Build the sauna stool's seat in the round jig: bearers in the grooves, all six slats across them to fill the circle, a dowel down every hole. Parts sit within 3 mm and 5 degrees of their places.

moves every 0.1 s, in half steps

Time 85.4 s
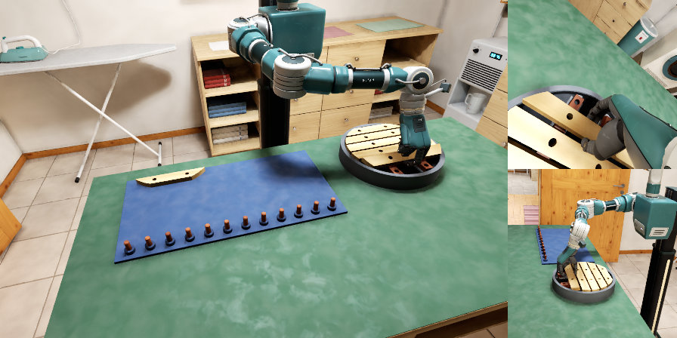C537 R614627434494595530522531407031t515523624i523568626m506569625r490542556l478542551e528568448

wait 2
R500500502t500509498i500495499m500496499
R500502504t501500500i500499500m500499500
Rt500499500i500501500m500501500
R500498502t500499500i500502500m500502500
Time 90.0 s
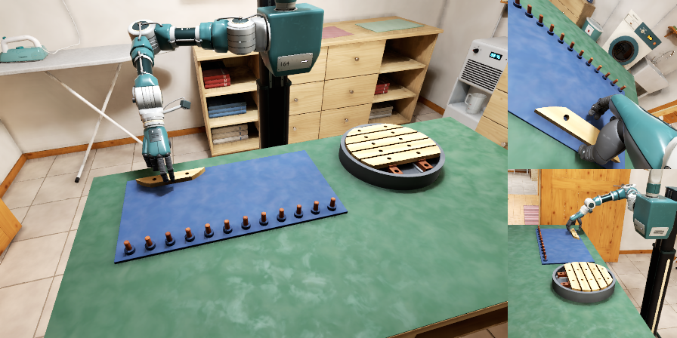C537 R435633431500600500524500403057t515511625i524582626m506582625r490540566l478539559e408558530

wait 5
R504498500
hold
hold
hold
R504506500502498500500t500505500i500496500m500495500
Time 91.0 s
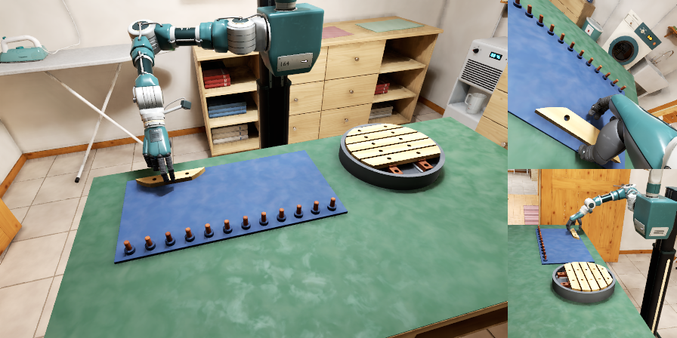C537 R435633431500600500523500403057t515511625i524582626m506582625r490540566l478539559e408558530

R504516500
R502522500t500505500i500495500m500495500
R502520500t500504500i500494500m500495500
R502512502t500504500i500494500m500495500
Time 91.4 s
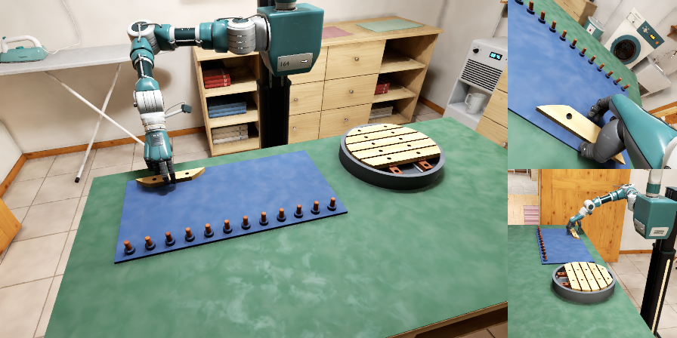C537 R435636431500600501524501403047t515516625i524578626m506577625r490540566l478539559e408558528

Rt500504500i500493500m500495500
Rt500504500i500493500m500495500
Rt500504500i500493500m500495500
Rt500505500i500498499m500495500
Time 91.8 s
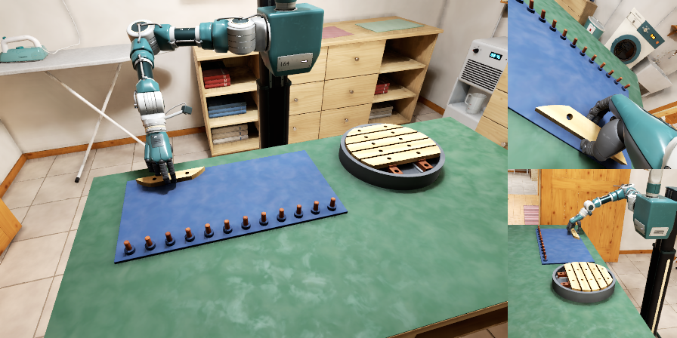C537 R435637431500600501524501403034t515520625i524569626m506570625r490540566l478539559e408558528

Rt500500499m500495500
Rt500504499i499495499m500498499
R502484500t501511498i499491499m500496498r500500498l500501498
R502460500t501519496i499489498m500494497r500500497l501500497
